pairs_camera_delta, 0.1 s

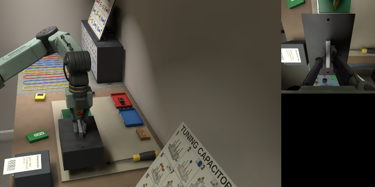R -214 119 1042, -7 89 45, 95 -7 31, 11. Base. Camera 750, 7 -89 -45

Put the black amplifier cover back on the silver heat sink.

position x=+3 y=-39 z=-20 grip=-11 | base forward=+0 left=+0 turn_left=+0.0
